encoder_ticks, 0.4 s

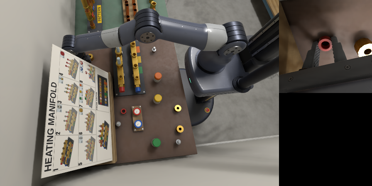R joints 5 83 21 0 77 -14, 734 -60 16, -1 0 -100, 16 -99 0, 27. Torso joints 519. Base. Camera 507 369 801, -6 -31 -95, -99 12 3
2106,2991,2286,2046,2919,1885,27,519,0,0,2048

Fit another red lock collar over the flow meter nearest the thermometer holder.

2110,2953,2314,2046,2929,1881,23,519,0,0,2048
